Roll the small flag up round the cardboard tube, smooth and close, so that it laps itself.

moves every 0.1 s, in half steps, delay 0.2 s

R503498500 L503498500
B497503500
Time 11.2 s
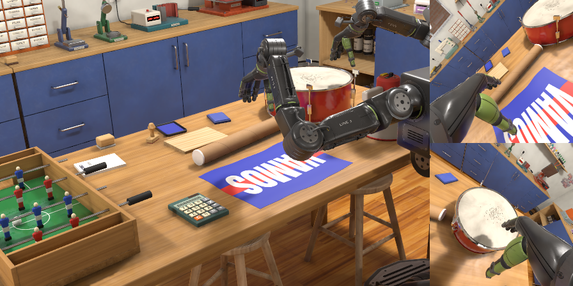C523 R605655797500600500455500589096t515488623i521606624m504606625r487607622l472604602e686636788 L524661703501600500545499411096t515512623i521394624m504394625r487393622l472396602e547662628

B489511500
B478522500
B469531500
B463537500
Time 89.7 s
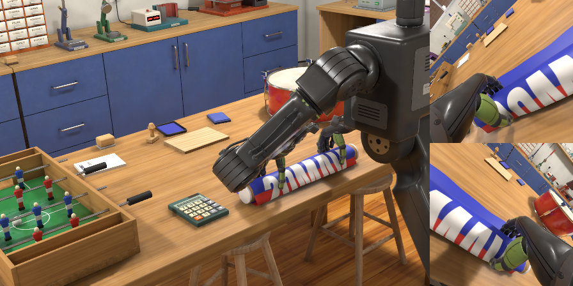C523 R578705691499600501439499579062t515507624i521584625m504584625r487585622l472587609e666655696 L528705653500600500561501421061t515492625i521416625m504416625r487416622l472410609e501653569

R501506498502500501500t500499500i500495500m500495500r500496500l500497500 L501506498502500501500t500500499i500501500m500501500r500506500l500504500
R500508500502500501500 L500508500502500501500t500496499i500504499m500503499
R500510500t500501500i500499500m500499500r500495500l500497500 L500510500502500501500t501489499i499506499m500504499
R501510498t500508500i500498500m500499500 L501510498502500501500t501486499i499507499m500504499r500502500l500502500
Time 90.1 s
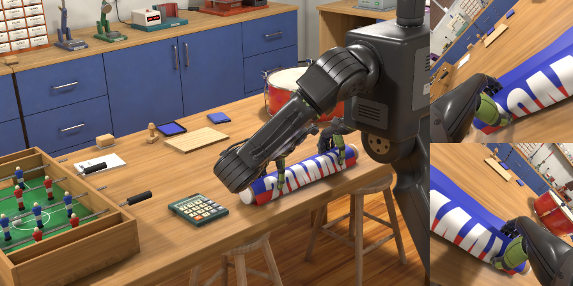C523 R578705691498600502439497579056t515508625i521579626m504579626r487578622l472578609e666655696 L528705654499600502561502421056t515492625i521421626m504421626r487421622l473423609e501653568

R502508497502502501500t501513499i500496499m500498499 Lt501485500
R504506498500502500500t501515499i500494499m500497499r500498499 Lm500504500r501502499
R503496500495500496500t501515499l500499500 L501496498495498496500l500502500e492492507
R503488500491500493500t501515499m500496499 L501488498491498493500
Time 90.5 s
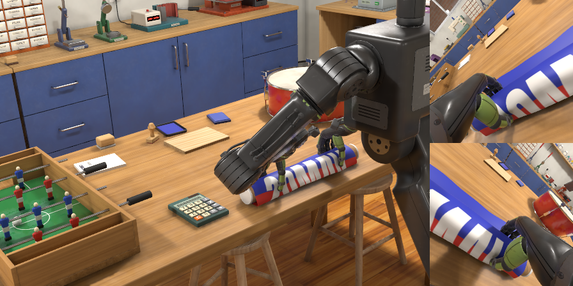C523 R577706691497600503439496579056t514507624i521578625m504578626r487577622l472576609e666656695 L528706654498600503561504421055t514494624i521424625m504423625r487423622l473425609e501654568

R503486500484500488500r500498500l500498500 L501488498484500488500r500501500
R502490497478500483500i500493499 L502490497478500483500
R502494497476500482500 L502492497476498482500
R502496497476500482500 L502496497478498480500
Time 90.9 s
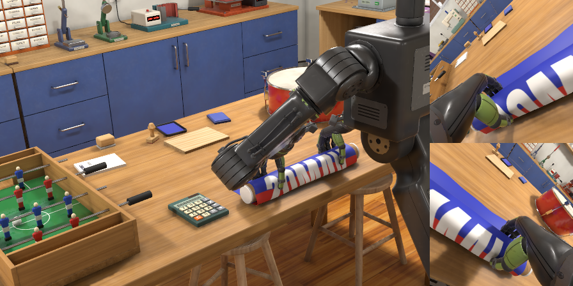C523 R578705691503600496439505579056t515508624i521578625m504578625r487577622l472575609e665655697 L528705653503600496561495421055t514493624i521424625m504423625r488423621l473425609e500652570

R501498498476500479500 L501498498478500480500
R500500500476500479500 L501500498475500480500
R500502500476500482500 L500502500475498480500
R500506503476502482500 L499504502476498482500
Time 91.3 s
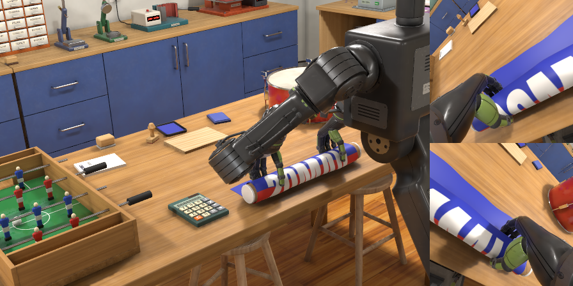C523 R579704690518596478441529576056t515507624i521578625m504578625r487577622l472575609e659653700 L529704652518596478558472424055t515493624i521423625m504422626r488422622l473425609e498650576

R500512503478502483500 L499510502479500484500
R499512502483500486500 L499514502484500488500
R500508500491500493500e486496505 L500508500491500493500
L501502498
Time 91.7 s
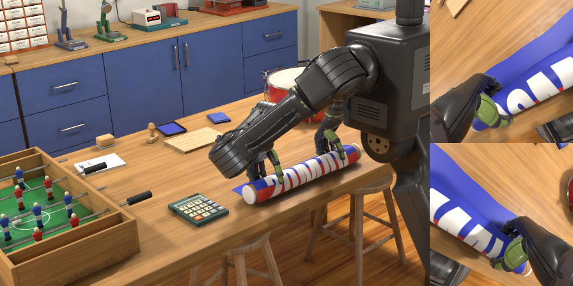C523 R579706690530587461447550569055t514507624i521578625m504577625r487577622l472575609e653653701 L529706652531587461553450431055t515493624i521424625m504422626r488422622l473425609e498650582

hold
hold
hold
hold
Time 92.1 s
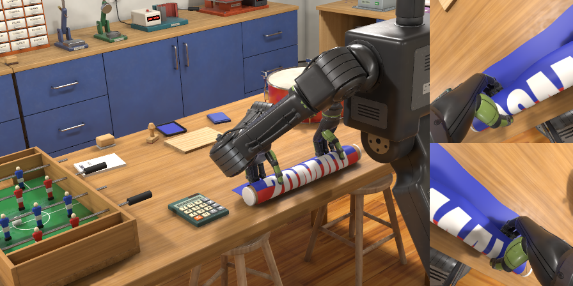C523 R578706690533584457449554567055t514507624i521577625m504577625r487577622l473574609e652652702 L529706652533584457551446433055t515493624i521424625m504423626r488422622l473425609e499650584

R508500493509500507500 L506498492508498509500
R511498489519500515500 L510496487519498518500
R511496486525500520500 L511496486525500520500
R511496486528502519500 L508496486527500521500e497500465
R510496487525502520500 L508496486527500521500e499500466
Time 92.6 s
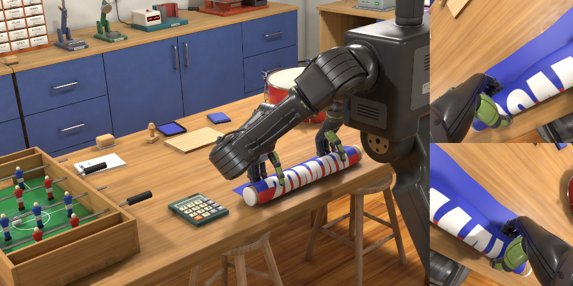C523 R579707689527590466445544571055t515507624i521577625m504577625r487577622l473574609e655653701 L529706651527590466555457429055t514493624i521424625m504423626r488422622l473425609e499651581

R510496487525500520500 L509496485527500521500
R510496487525500520500 L511498486527498521500
R511498486525502520500 L511498486527498521500
R511498489525502520500 L509498485527500521500
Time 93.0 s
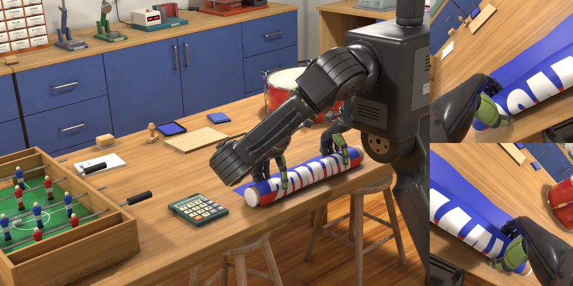C523 R581706687512598485440519578055t515507624i521578625m504577625r487577622l473574609e663654698 L531706649512598485560481422055t515493624i521423625m504423626r488422622l473425609e499651573

R511498489525500520500 L508500486527500521500
R510500487527500521500e525508481 L510500487525500520500
R509500489525502520500 L510500487525498520500
R509498489524502518500 L510500487525498520500
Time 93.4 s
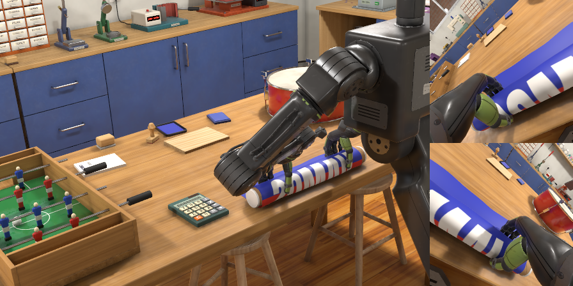C523 R582706685497600505439494579055t515507624i521578625m504578625r487577622l473574609e669656694 L532705648497600505561505421055t515493624i521423625m504423626r488422622l473426609e501653565

R507500491522500517500 L509500489522500517500
R506500495513500510500 L506500492514500511500
L502500497
hold
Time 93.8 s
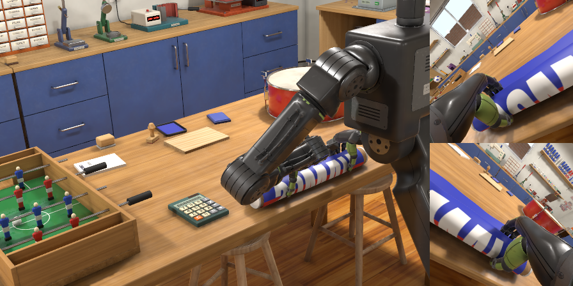C523 R583706684484596521441473576055t515507624i521578625m504578625r487577622l473574609e674658689 L534705646484597521559526424055t515493624i521423625m504422626r488422622l473426609e505656559

hold
L500500500498500499500m500504499
R500498500496500499500t501511500i500498500m500499500r500501500l500503501 L500500500497500498500t501489499i500502500m500501499r500499500l500497501
R499500502491500495500t500504500i500504500m500505500r500507500l500509501 L500502500492500494500t501496500i500495501m500495500r500494500l500493501e491494511
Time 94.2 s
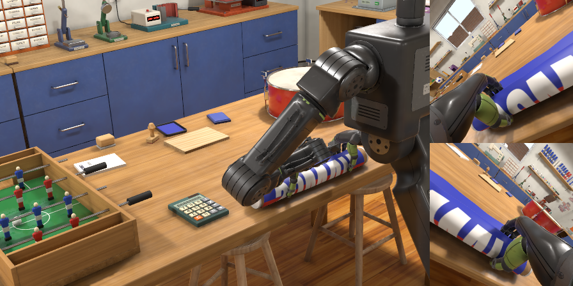C523 R583706684484596522441473576055t515507624i521578625m504578625r487577622l473574609e674659689 L534705646484596522559527424055t515493624i521423625m504422626r488422622l473426609e506656558

R498502503487500490500t500499500i500508500m500509500r500510500l501511500 L499504502487498490500t500501500i500491500m500491500r500491500l500487499
R498504503483500486500t500498500i500508500m500508500l500511499 L497506500483498486500t500503500i500492500m500492500r500492500l500491499
R498504503479500484500t500497500i500506500 L496508502479500484500i500494500m500494500
R496502502481500485500i500502500 L498504503481500485500m500498500
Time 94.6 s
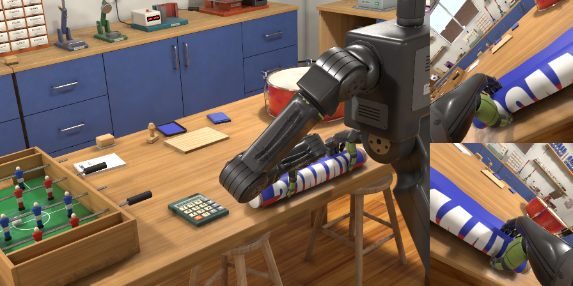C523 R583706684489598514440482578062t515508624i521584625m504585625r487585622l473585610e673658690 L534706646489598514560518422061t515492624i521416625m504415626r488415622l473415610e504655560

R496502502483500486500 L500502503483500486500i501500500l500499500
Ri500499500 L500500500489500491500i500501500m500501500r500501500l500498500
R501498498497500498500t500501500m500499500 L501500498l500498500
Lm500501500
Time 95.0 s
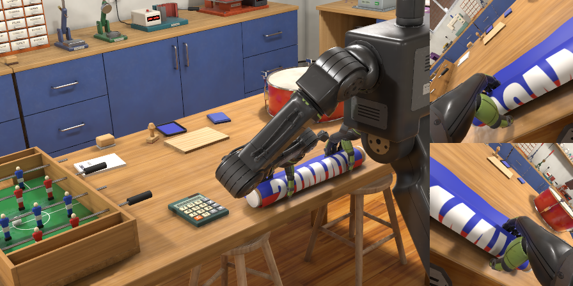C523 R583707684499600501439499579067t515506624i521588625m504588625r487587622l472590609e670657693 L533707646499600501561501421067t515494624i521412626m504411626r488411622l473412609e502654564

hold
Li500501500m500501500
Lr500501500
Rt500512500i500489500m500489500r500490500l500490500 Lt500488500i500510500m500511500r500511500l500509500
Rt500513500i500487500m500488500r500488500l500489500 Lt500487500i500512500m500512500r500512500l500510500
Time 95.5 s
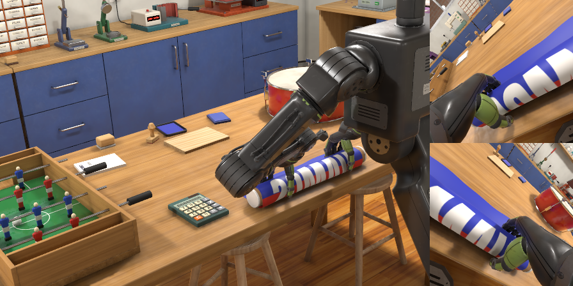C523 R583707684500600500439500579066t515506624i521588625m504588625r487587622l472590609e670657693 L533707646500600500561500421067t515494624i521412626m504412625r488412622l473411609e502654564

Rt500501500i500497500m500496500r500495500l500495499 Lt500489500i500511500m500511500r500510500l500509499
Rt500507500i500499500m500501500r500497499l500499500 Lt501494500i500500499m500500499r500504500l499502499
Rt501512499i500497499m500500499 Lt501488499i500501499m500500499r500502500
Rt501515499i500495500m500498500 Lt501483499i500503500m500501499
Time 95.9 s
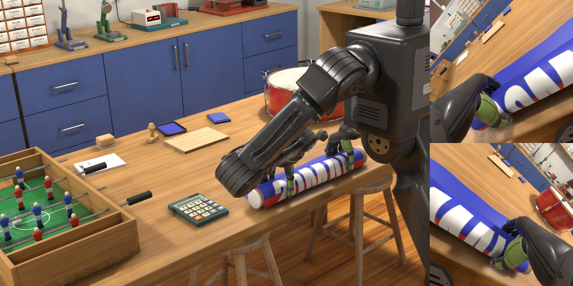C523 R583707684500600500439500579057t515509624i521581626m504581625r487580622l473580609e670657693 L533708646500600500561500421057t515492625i521421626m504421626r487420622l473421609e502654564

Li500504500
Ri500494500m500497500r501498500 Li500505500r500502499
Ll500502501
hold
R500496500r500498500 L501496498r501502500
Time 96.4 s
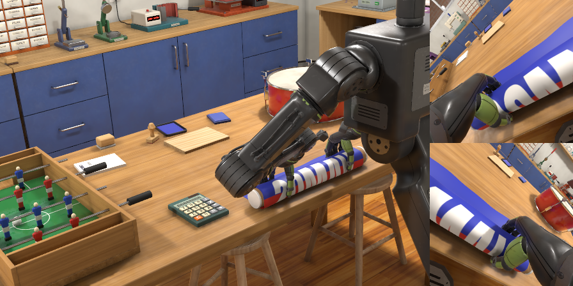C523 R583707684500600500439500579056t515511624i521582626m504582625r487582622l473580609e670657693 L533708646500600500561500421056t515490624i521419625m504419625r487418622l472419609e502654564

R500492500 L500490500
R500488500 L500486500
R502484501 L500484500r500502500
R502486501 L500486500
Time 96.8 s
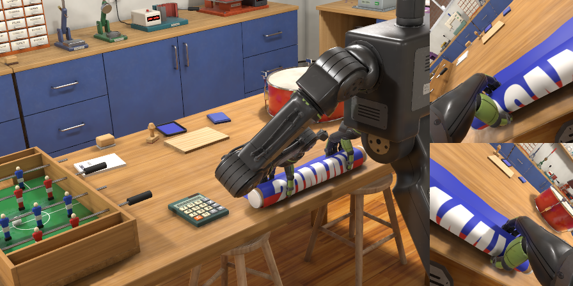C523 R583707684500600500439500579056t515511624i521582626m504582626r487582622l473581609e669657693 L533707646500600500561500421056t515490625i521419626m504418625r488418622l472419609e502654564

hold
L501498498500498500500
R501498498
hold
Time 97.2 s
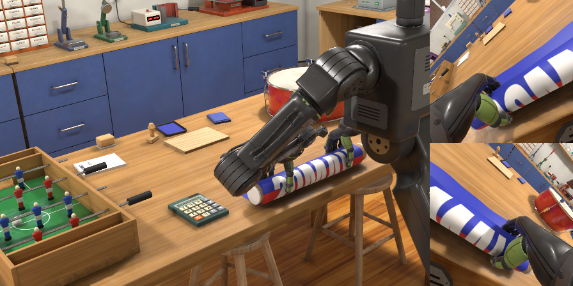C523 R583705684500600500439500579056t515511624i521582626m504582626r487582622l473581609e669656694 L533705646500600500561500421056t515490625i521419626m504418625r487418622l472419609e501653565

hold
hold
hold
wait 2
R504500495509502507500l500498500 L504498495508498506500
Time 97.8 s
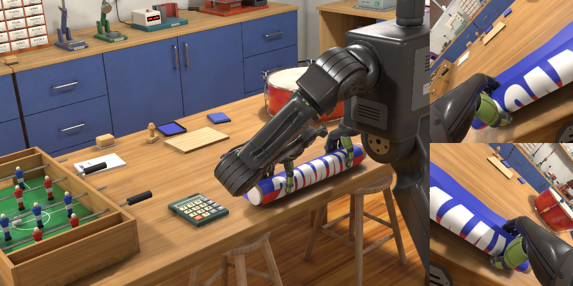C523 R583705684500600500439500579056t515511624i521582626m504582626r487582622l473581609e669656694 L533705646500600500561500421056t515490625i521419626m504418625r487418622l472419609e502654565

R506502492517502514500e514504488 L506500492517498514500
R507504491521500516500 L507504491521500516500
R508506493519500515500 L506506492519500515500r500502500
R506508492516502512500 L505508494516498512500e508506486
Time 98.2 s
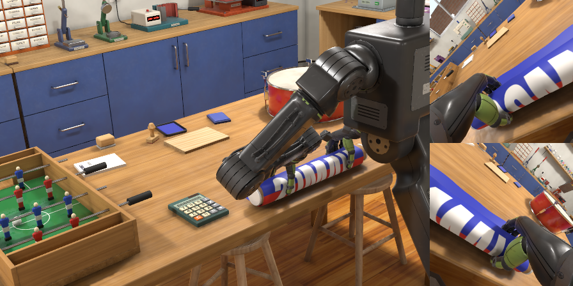C523 R583705684493599508439489579056t515511624i521582626m504582626r487582622l473580609e671657693 L534705646494599508561510422056t515490625i521419626m504418625r487418622l472419609e503654563

R505508494513502510500 L505510494513498510500
R502506497
L501500498502500501500
hold
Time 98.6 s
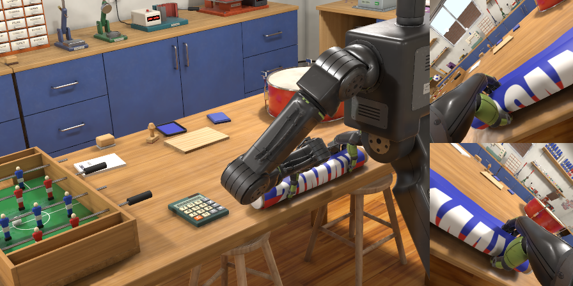C523 R584707683485597519441476577056t515511624i521582626m504582626r487582622l473580609e674658689 L534707645485597519560524424056t515490625i521419626m504418625r487417622l473419609e505656559

hold
hold
hold
hold
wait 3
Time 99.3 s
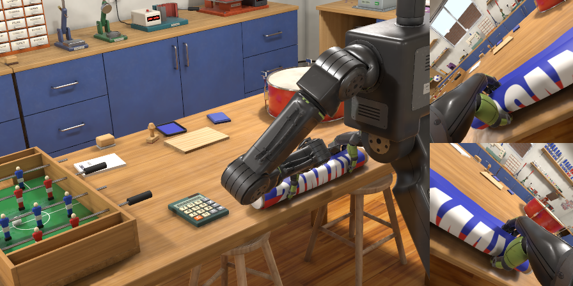C523 R584707683485597519441476577056t515511624i521582626m504582626r487582622l473580609e674658689 L534707645485597519560524423056t515490625i521419626m504418625r487417622l473419609e505656559

hold
hold
hold
hold
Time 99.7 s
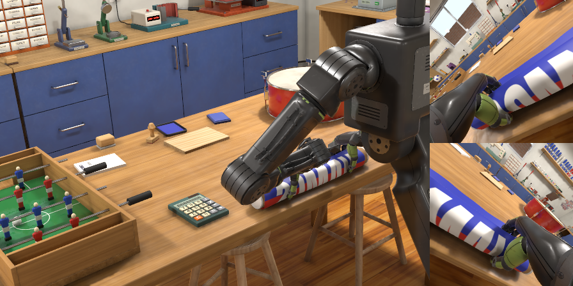C523 R584707683485597519441476577056t515511624i521582626m504582626r487582622l473580609e674658689 L534707645485597519560524423056t515490625i521419626m504418625r487418622l473419609e505656559

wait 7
Ll500502500
Lt501491500i500502500m500501500r500499500l500499500
Lt500501500i500495500m500495500r500494500l500494500
Lt500508500i500490500m500491500r500491500l500488498
Lt500510500i500490500m500491500r500492500
